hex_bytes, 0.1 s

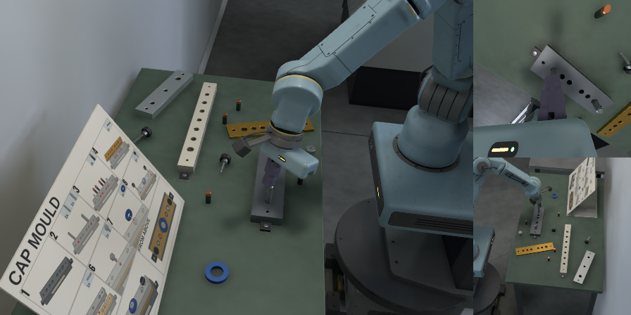R 96 638 665, -18 97 -18, -69 1 72, 0. Camera 724, 3 66 75, 100 -5 0

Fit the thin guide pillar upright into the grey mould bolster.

8017F581E800800800FF4
